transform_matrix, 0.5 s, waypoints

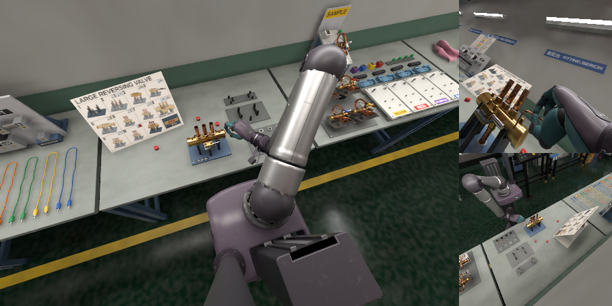R 442 11 170, 61 52 -61, 51 33 79, 0, tips 18 38 106, 19 51 108, 6 45 63, -11 43 56, -22 41 51. Base. Camera 3 133 822, 44 -14 -89, -30 -95 0
matrix: -0.610 0.511 0.606 0.442 0.790 0.332 0.515 0.011 0.062 0.793 -0.606 0.170; gripper: 0.000; thumb: 0.018 0.038 0.106; index: 0.019 0.051 0.108; middle: 0.006 0.045 0.063; ring: -0.011 0.043 0.056; little: -0.022 0.041 0.051
base: 0.000 0.000 0.000

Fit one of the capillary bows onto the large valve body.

matrix: -0.761 0.428 0.488 0.443 0.645 0.421 0.637 0.080 0.067 0.800 -0.596 0.189; thumb: 0.018 0.042 0.104; index: 0.020 0.047 0.105; little: -0.021 0.041 0.051
